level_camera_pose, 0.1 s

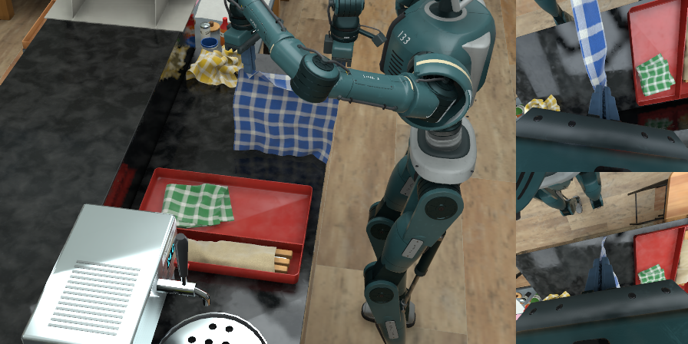R 211 1085 1541, -1 100 0, -15 0 -99, 3. L -9 1076 1576, 10 99 -2, -58 4 -81, 2. Base. Camera 1359, 1 67 74, 100 -1 0
R553771635499600500485500401003 L498769644510599498442504419002 B500500500

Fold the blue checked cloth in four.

R553772637499600500485500401004 L498770645510599498442504419004
